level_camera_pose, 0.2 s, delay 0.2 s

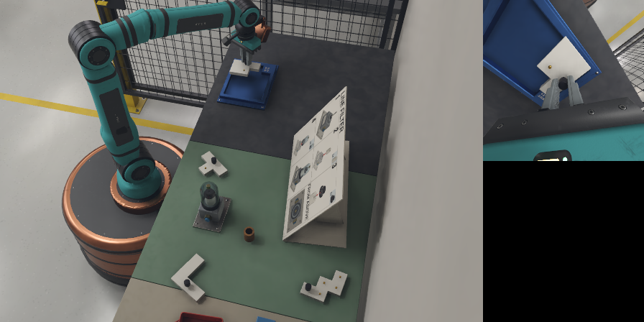R -29 1374 1527, -1 100 0, -72 0 70, 17. Base. Camera 2285, -3 80 60, 100 4 0
R493843632499600500428500570017 B500500500

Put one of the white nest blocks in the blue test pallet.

R494843633499600499428500570001
